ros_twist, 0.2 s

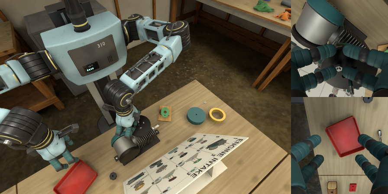R 411 -264 216, 0 1 -100, 100 0 0, 54, tips 18 -35 131, 19 35 131, -19 34 131, -19 -35 131. L 430 -27 179, 0 0 -100, -60 80 0, 7, tips 19 12 109, 19 -12 109, -19 -12 109, -19 11 109. Base. Camera 706 -87 723, -54 28 -79, 54 84 -7

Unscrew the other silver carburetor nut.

right_twist: {linear: {x: 0.000, y: 0.000, z: 0.000}, angular: {x: 0.00, y: 0.00, z: 0.00}}
right_gripper: {position: 0.054}
right_thumb: {thumb_x: 0.000, thumb_y: 0.000, thumb_z: 0.000}
right_index: {index_x: 0.000, index_y: 0.000, index_z: 0.000}
right_middle: {middle_x: 0.000, middle_y: 0.000, middle_z: 0.000}
right_ring: {ring_x: 0.000, ring_y: 0.000, ring_z: 0.000}
left_twist: {linear: {x: -0.003, y: 0.002, z: 0.001}, angular: {x: -0.01, y: 0.01, z: -0.12}}
left_gripper: {position: 0.007}
left_thumb: {thumb_x: 0.000, thumb_y: 0.000, thumb_z: 0.000}
left_index: {index_x: 0.000, index_y: 0.000, index_z: 0.000}
left_middle: {middle_x: 0.000, middle_y: 0.000, middle_z: 0.000}
left_ring: {ring_x: 0.000, ring_y: 0.000, ring_z: 0.000}
cmd_vel: {linear: {x: 0.000, y: 0.000}, angular: {z: 0.00}}
